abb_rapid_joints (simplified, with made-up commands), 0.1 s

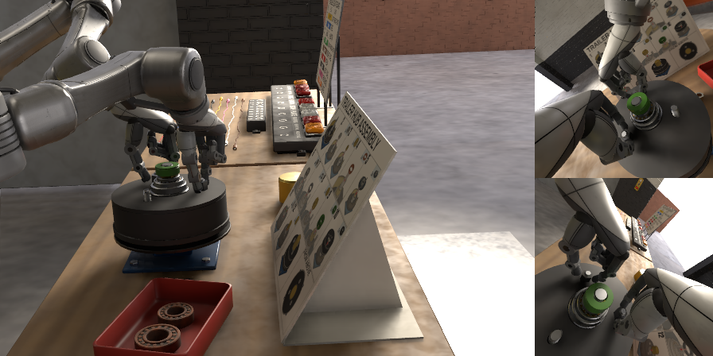R joints 91 47 -70 100 101 -57 -2, 650 4 136, 0 -1 -100, 28 96 -1, 12, tips 15 31 134, 17 70 135, 7 49 68, -11 47 60. L joints 114 53 -100 133 69 -74 115, 564 55 137, 0 -1 -100, -99 -11 0, 12, tips 15 -31 133, 18 -69 135, 7 -48 68, -11 -46 60. Torso joints 544. Base. Camera 788 -1104 487, -2 95 -30, 100 1 -4
T_ROB_R: MoveAbsJ [91.1,47.1,-70.2,99.9,101.0,-56.9,-2.3], v10, fine, tool0;
T_ROB_R: g_MoveTo 12.2;
T_ROB_R: Set_thumb [15.4,31.0,134.0];
T_ROB_R: Set_index [17.1,69.7,134.7];
T_ROB_R: Set_middle [6.8,49.1,67.8];
T_ROB_R: Set_ring [-11.4,46.9,60.3];
T_ROB_L: MoveAbsJ [114.5,53.5,-99.6,132.9,68.7,-74.5,114.8], v10, fine, tool0;
T_ROB_L: g_MoveTo 11.6;
T_ROB_L: Set_thumb [15.4,-31.1,133.5];
T_ROB_L: Set_index [17.9,-69.4,135.1];
T_ROB_L: Set_middle [6.8,-48.4,67.8];
T_ROB_L: Set_ring [-11.1,-46.5,60.4];
Set_torso [543.9];
Set_base [0.0,0.0,0.0];

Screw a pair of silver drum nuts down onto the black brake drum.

T_ROB_R: MoveAbsJ [89.0,39.8,-61.7,84.0,118.0,-73.8,-40.8], v800, fine, tool0;
T_ROB_R: g_MoveTo 12.9;
T_ROB_R: Set_thumb [15.6,30.8,134.0];
T_ROB_R: Set_index [17.1,70.0,134.7];
T_ROB_R: Set_middle [6.8,47.6,75.3];
T_ROB_R: Set_ring [-10.9,44.9,67.3];
T_ROB_L: MoveAbsJ [118.6,44.6,-99.6,126.5,83.8,-87.9,137.9], v400, fine, tool0;
T_ROB_L: g_MoveTo 12.6;
T_ROB_L: Set_thumb [15.8,-30.3,133.6];
T_ROB_L: Set_index [16.9,-70.8,135.6];
T_ROB_L: Set_middle [6.8,-47.4,75.8];
T_ROB_L: Set_ring [-11.1,-44.4,67.4];
Set_base [-0.1,0.0,0.0];
